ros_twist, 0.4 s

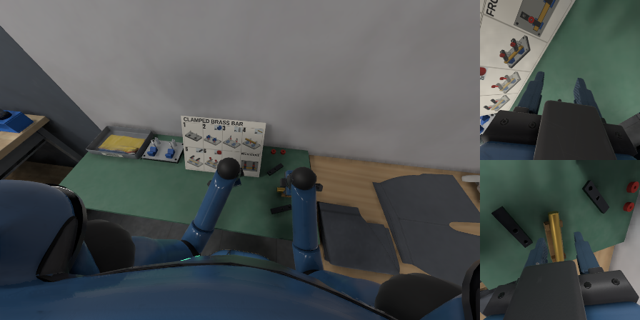R 457 -150 963, 35 1 -94, 93 9 35, 46. L 457 91 963, 35 1 -94, -85 -42 -32, 51. Base. Head 9 54. Camera 102 10 1621, 58 9 -81, 15 -99 0

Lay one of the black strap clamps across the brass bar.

right_twist: {linear: {x: 0.084, y: 0.010, z: -0.015}, angular: {x: -0.09, y: 0.13, z: 0.31}}
right_gripper: {position: 0.046}
left_twist: {linear: {x: 0.000, y: 0.000, z: 0.000}, angular: {x: 0.00, y: 0.00, z: 0.00}}
left_gripper: {position: 0.051}
cmd_vel: {linear: {x: 0.000, y: 0.000}, angular: {z: 0.000}}
head: {pan: 0.00, tilt: 0.00}
